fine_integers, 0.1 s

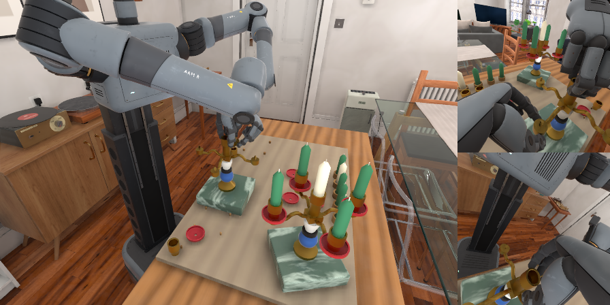R 452 14 230, -1 0 -100, -86 51 1, 34, tips 15 22 123, 26 73 125, 6 73 124, -13 40 64. L 419 104 167, -11 -67 -73, -99 5 11, 10, tips 17 -26 123, 25 -60 125, 6 -45 63, -14 -43 56. Base. Camera 869 -441 567, -57 63 -53, 75 67 -1
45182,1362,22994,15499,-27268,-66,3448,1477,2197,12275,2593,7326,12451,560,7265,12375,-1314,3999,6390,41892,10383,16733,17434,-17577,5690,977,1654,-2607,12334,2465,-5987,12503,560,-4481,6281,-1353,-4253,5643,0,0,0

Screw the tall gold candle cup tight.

45125,1366,22987,20618,-23624,-49,3344,1676,2162,12351,2586,7152,12451,560,7123,12426,-1328,3952,6553,41822,10363,16774,17412,-17586,5700,0,1952,-3825,12027,2366,-4601,12013,560,-4483,6271,-1341,-4243,5655,2,0,4
